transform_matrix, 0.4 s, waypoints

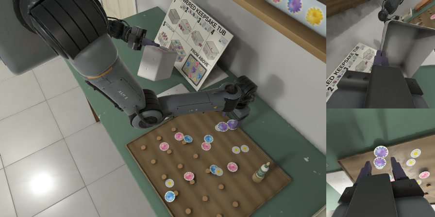R 489 -396 61, 4 4 -100, -21 -98 -5, 58. L 439 17 210, 30 -95 -3, -59 -16 -79, 2. Base. Camera -89 -654 923, 38 45 -81, 76 -66 -1
right matrix: 0.977 -0.209 0.038 0.489 -0.211 -0.977 0.042 -0.396 0.028 -0.049 -0.998 0.061; gripper: 0.058
left matrix: -0.750 -0.589 0.302 0.439 -0.258 -0.159 -0.953 0.017 0.609 -0.792 -0.033 0.210; gripper: 0.002
base: 0.000 0.000 0.000

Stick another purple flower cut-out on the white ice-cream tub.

right matrix: 0.918 -0.396 0.001 0.469 -0.396 -0.918 0.001 -0.379 0.000 -0.001 -1.000 0.055
left matrix: -0.606 -0.736 0.303 0.448 -0.210 -0.220 -0.953 0.021 0.767 -0.641 -0.021 0.200; gripper: 0.000
